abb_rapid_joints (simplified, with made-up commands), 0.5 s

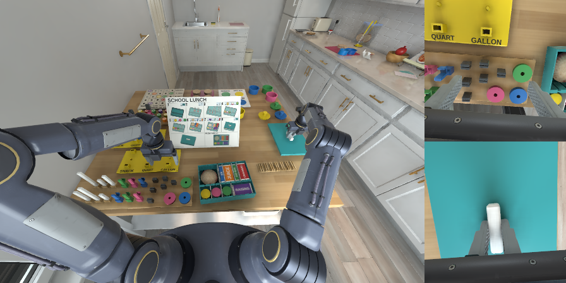R joints 23 59 -11 37 -3 64 -28, 644 -502 54, 20 -1 -98, 1 -100 1, 17. L joints -12 15 -4 111 -22 59 21, 400 199 162, 0 0 -100, 0 -100 0, 100. Torso joints 541. Base. Head -2 49. Camera 52 -4 692, 66 -2 -75, -3 -100 0
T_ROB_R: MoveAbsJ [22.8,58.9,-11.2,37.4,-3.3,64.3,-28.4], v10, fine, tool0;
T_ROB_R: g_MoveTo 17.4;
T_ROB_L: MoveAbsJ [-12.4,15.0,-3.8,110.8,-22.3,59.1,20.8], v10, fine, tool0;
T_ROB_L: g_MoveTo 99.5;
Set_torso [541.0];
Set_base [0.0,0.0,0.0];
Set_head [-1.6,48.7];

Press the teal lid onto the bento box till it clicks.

T_ROB_R: MoveAbsJ [18.8,42.9,-10.2,61.1,-5.3,58.1,-33.3], v200, fine, tool0;
T_ROB_R: g_MoveTo 9.6;
T_ROB_L: MoveAbsJ [-7.1,12.6,-6.3,110.2,-22.1,59.2,12.4], v100, fine, tool0;
Set_base [0.0,0.1,0.0];
